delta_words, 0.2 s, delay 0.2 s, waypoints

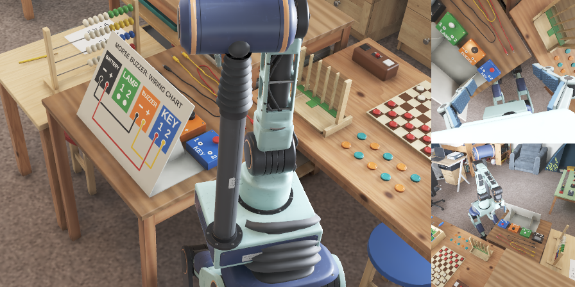R 124 1108 1487, 0 100 0, 97 0 25, 138. Base. Camera 2110, 3 69 72, 100 -4 0

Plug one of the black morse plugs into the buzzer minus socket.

R right 0 tipaway 0 B540475600
